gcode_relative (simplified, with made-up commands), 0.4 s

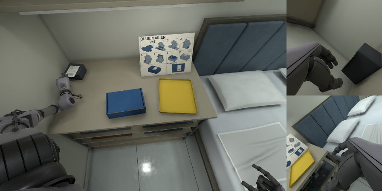R 542 -245 972, 3 91 -41, 98 -11 -17, 57, tips 15 -3 124, 25 95 126, 5 43 74, -11 40 66, -27 37 60. L 175 864 883, 11 84 -53, -35 -46 -81, 35, tips 15 -22 124, 23 -72 125, 5 -71 125, -11 -40 66, -27 -38 60. Base. Head 49 57. Camera 207 52 1589, 36 41 -84, 75 -66 0

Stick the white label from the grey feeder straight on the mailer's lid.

T2 G91 G1 X5.6 Y6.4 Z0.5 A0.0 B0.0 C0.0 S35.2
